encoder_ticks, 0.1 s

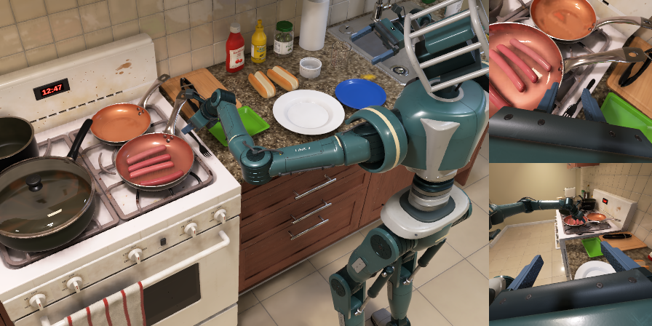R joints 48 38 -20 123 -80 70 -25, 395 -56 1263, 14 94 -31, 98 -9 16, 110. L joints 67 69 -68 88 -128 63 51, 581 501 1049, 56 29 -78, 45 -89 0, 44. Torso joints 481. Camera -716 1143 2272, 60 -40 -69, -54 -84 2
2598,2477,1819,3450,1143,2848,1767,110,2808,2832,1278,3049,594,2770,2633,44,481

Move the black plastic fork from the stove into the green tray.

2598,2477,1819,3450,1143,2847,1767,110,2810,2838,1270,3079,608,2769,2550,44,481
